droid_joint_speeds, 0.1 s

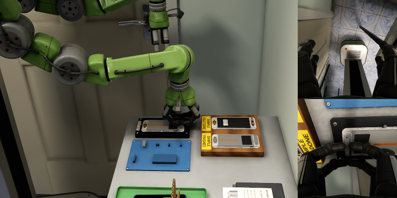R joints 1 8 34 52 153 112 -25, 559 -159 22, 4 17 -98, -98 20 0, 4, tips 18 -10 131, 18 10 131, -18 6 130, -18 -6 130. L joints -10 -4 68 46 124 143 -136, 528 115 168, 0 0 -100, 0 -100 0, 126, tips 18 74 147, 18 -74 147, -18 -74 147, -18 74 147. Torso joints 790. Camera 406 -1282 780, 4 86 -51, 99 -9 -8

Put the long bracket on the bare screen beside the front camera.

[0.01, -0.01, 0.02, 0.01, -0.01, 0.03, -0.03, 1.00, 0.000, -0.019, 0.011, 0.000, 0.035, 0.022, 0.000, 0.017, 0.005, 0.000, -0.017, 0.005, 0.00, 0.00, 0.01, 0.00, 0.00, 0.00, 0.00, 0.00, 0.000, 0.000, 0.000, 0.000, 0.000, 0.000, 0.000, 0.000, 0.000, 0.000, 0.000, 0.000, -0.001]
